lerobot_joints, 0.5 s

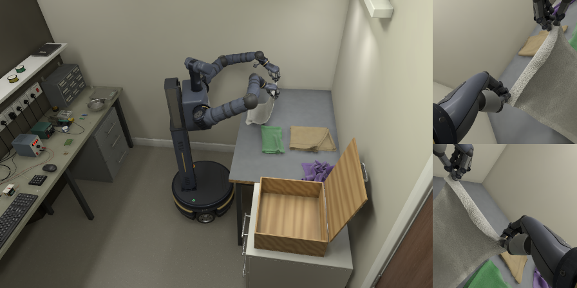R joints 117 14 -101 97 67 -74 79, 575 34 235, 20 -6 -98, 97 16 19, 0, tips 15 48 123, 20 62 125, 3 61 125, -13 56 122, -28 58 109. L joints 93 57 -76 88 94 -59 -10, 639 262 224, 20 -5 -98, -75 63 -19, 0, tips 16 -52 119, 22 -55 126, 4 -54 126, -13 -47 122, -27 -49 110. Torso joints 591. Base. Camera 105 -1837 1517, 2 75 -67, 99 -8 -7
{"right_j1.pos": 117.2, "right_j2.pos": 14.1, "right_j3.pos": -101.3, "right_j4.pos": 97.4, "right_j5.pos": 67.3, "right_j6.pos": -74.5, "right_j7.pos": 78.8, "right_grip.pos": 0, "right_thumb_x.pos": 14.8, "right_thumb_y.pos": 47.5, "right_thumb_z.pos": 123.1, "right_index_x.pos": 20.5, "right_index_y.pos": 62.5, "right_index_z.pos": 125.0, "right_middle_x.pos": 2.7, "right_middle_y.pos": 61.0, "right_middle_z.pos": 125.1, "right_ring_x.pos": -12.6, "right_ring_y.pos": 55.8, "right_ring_z.pos": 121.9, "right_little_x.pos": -27.6, "right_little_y.pos": 58.1, "right_little_z.pos": 109.0, "left_j1.pos": 93.3, "left_j2.pos": 56.6, "left_j3.pos": -76.1, "left_j4.pos": 88.0, "left_j5.pos": 93.6, "left_j6.pos": -58.5, "left_j7.pos": -9.8, "left_grip.pos": 0, "left_thumb_x.pos": 16.0, "left_thumb_y.pos": -52.4, "left_thumb_z.pos": 119.4, "left_index_x.pos": 21.6, "left_index_y.pos": -55.0, "left_index_z.pos": 126.0, "left_middle_x.pos": 4.1, "left_middle_y.pos": -54.1, "left_middle_z.pos": 126.2, "left_ring_x.pos": -12.7, "left_ring_y.pos": -46.6, "left_ring_z.pos": 121.8, "left_little_x.pos": -27.0, "left_little_y.pos": -49.0, "left_little_z.pos": 109.6, "t1.pos": 590.7, "forward.pos": 0.0, "left.pos": 0.0, "turn_left.pos": 0.0}

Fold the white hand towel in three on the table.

{"right_j1.pos": 110.9, "right_j2.pos": 14.8, "right_j3.pos": -104.6, "right_j4.pos": 92.0, "right_j5.pos": 62.7, "right_j6.pos": -68.4, "right_j7.pos": 76.1, "right_grip.pos": 0, "right_thumb_x.pos": 19.9, "right_thumb_y.pos": 80.7, "right_thumb_z.pos": 102.4, "right_index_x.pos": 19.8, "right_index_y.pos": 42.5, "right_index_z.pos": 117.2, "right_middle_x.pos": 4.1, "right_middle_y.pos": 50.0, "right_middle_z.pos": 120.5, "right_ring_x.pos": -12.6, "right_ring_y.pos": 55.8, "right_ring_z.pos": 121.9, "right_little_x.pos": -27.7, "right_little_y.pos": 58.2, "right_little_z.pos": 108.9, "left_j1.pos": 88.6, "left_j2.pos": 49.9, "left_j3.pos": -77.5, "left_j4.pos": 78.9, "left_j5.pos": 92.8, "left_j6.pos": -53.9, "left_j7.pos": -13.8, "left_grip.pos": 0, "left_thumb_x.pos": 19.2, "left_thumb_y.pos": -74.4, "left_thumb_z.pos": 106.0, "left_index_x.pos": 19.6, "left_index_y.pos": -33.3, "left_index_z.pos": 115.8, "left_middle_x.pos": 5.0, "left_middle_y.pos": -41.3, "left_middle_z.pos": 119.6, "left_ring_x.pos": -12.7, "left_ring_y.pos": -47.0, "left_ring_z.pos": 121.8, "left_little_x.pos": -27.1, "left_little_y.pos": -48.9, "left_little_z.pos": 109.6, "t1.pos": 590.5, "forward.pos": 0.0, "left.pos": 0.0, "turn_left.pos": 0.0}
